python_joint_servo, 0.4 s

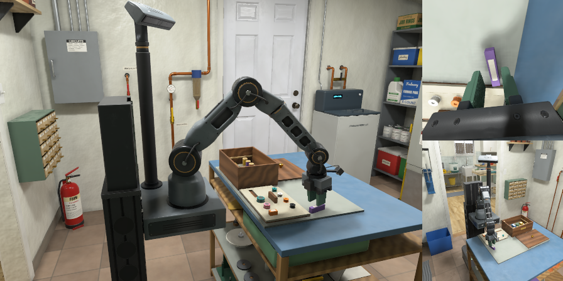R joints 15 36 102 6 36 147, 534 -118 58, 13 3 -99, 22 -98 0, 30. Torso joints 470. Base. Camera -107 -965 561, 25 93 -26, 96 -26 -1
arm.servo_j([0.268, 0.622, 1.773, 0.103, 0.635, 2.571])
arm.gripper.move(0.030)
torso.move(0.470)
base.move(0.000, 0.000, 0.000)

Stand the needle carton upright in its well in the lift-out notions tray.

arm.servo_j([0.268, 0.646, 1.757, 0.114, 0.621, 2.559])
